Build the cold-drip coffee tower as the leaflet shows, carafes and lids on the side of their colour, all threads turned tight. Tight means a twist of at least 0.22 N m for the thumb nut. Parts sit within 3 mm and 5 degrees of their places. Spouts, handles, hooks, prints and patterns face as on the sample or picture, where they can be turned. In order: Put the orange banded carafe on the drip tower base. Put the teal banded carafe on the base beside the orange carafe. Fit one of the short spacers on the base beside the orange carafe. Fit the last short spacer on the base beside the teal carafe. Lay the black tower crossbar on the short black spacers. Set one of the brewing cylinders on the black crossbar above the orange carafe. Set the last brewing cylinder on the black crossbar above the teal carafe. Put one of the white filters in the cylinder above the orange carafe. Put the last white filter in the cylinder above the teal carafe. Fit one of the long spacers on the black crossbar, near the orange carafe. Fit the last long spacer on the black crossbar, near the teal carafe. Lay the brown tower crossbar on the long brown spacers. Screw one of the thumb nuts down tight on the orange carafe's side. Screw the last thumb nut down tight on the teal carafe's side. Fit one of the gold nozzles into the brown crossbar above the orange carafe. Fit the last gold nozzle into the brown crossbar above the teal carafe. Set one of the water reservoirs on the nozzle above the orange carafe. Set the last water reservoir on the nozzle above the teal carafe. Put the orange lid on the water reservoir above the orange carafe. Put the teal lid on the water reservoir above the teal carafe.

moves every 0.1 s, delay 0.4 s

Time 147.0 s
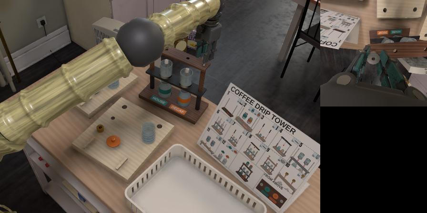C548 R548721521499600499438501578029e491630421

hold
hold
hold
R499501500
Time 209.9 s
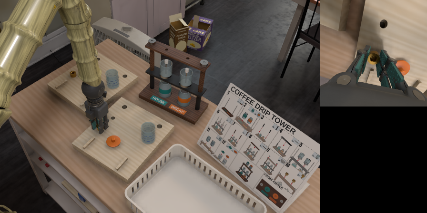C548 R441790486499600500583500444027e433615471

R535461517
R543462520500499500500
R548463523
R549465524
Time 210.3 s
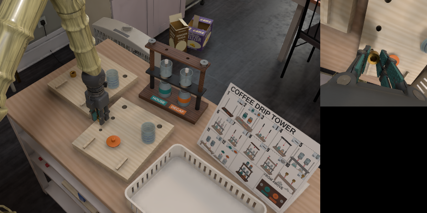C548 R444776487500600500583500444027e430603464

R550466524
R549466524500499499500e507498492
R550466524e508500494
R549467524e512503494
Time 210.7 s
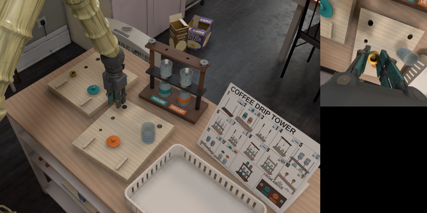C548 R463759497499600500583501445027e433594454

R549466524500499499500
R549466524
R550466524
R549467524
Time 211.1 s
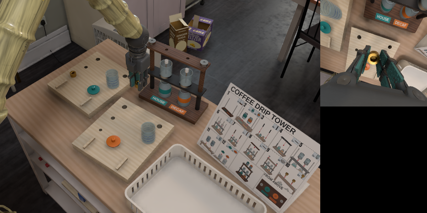C548 R485744507499600500584500446027e438593449

R548467524
R546469523500499500500
R542474520
R536483517
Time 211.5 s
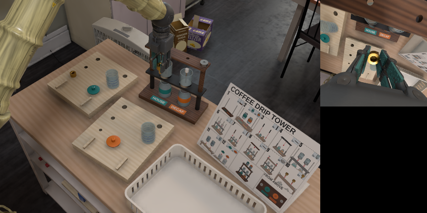C548 R507729518499600499584500446027e444596447

R525495513501500499500
R515505509
R506509504
R501508501
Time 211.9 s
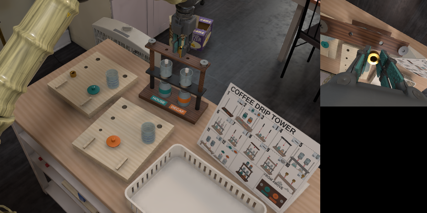C548 R526717528499600499585500447027e453604449

R499504499
R498501499
hold
R499500500
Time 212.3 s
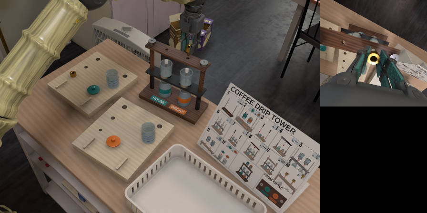C548 R533719531499600500585500447027e457612452

hold
hold
R499499500
R499501500
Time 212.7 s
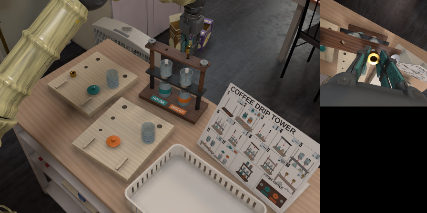C548 R532720531500600500585500447027e457612452

R498503500
R499505500
R499505500500500500490
R499505500
R499504500
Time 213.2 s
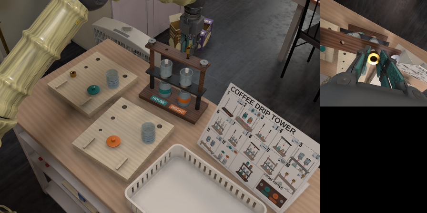C548 R532720531500600500585500447027e458612452

R499504500
R500505500
R500505500
R500505499
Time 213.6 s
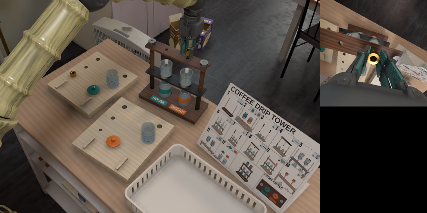C548 R532723531499600500585500447026e458613453

R499505499500500499500
R499505499
R499505500
R500505500
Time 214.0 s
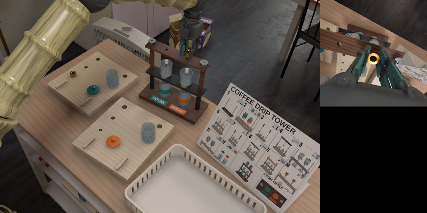C548 R532725532499600500585501447026e459614453

R500504500
R499503500
R499502499
hold
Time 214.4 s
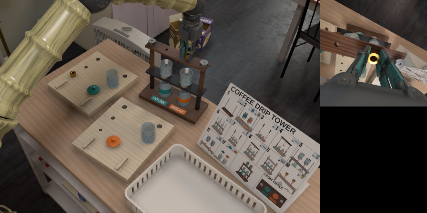C548 R532728531500600500585500447026e459615454

hold
hold
R500501500
R500499501
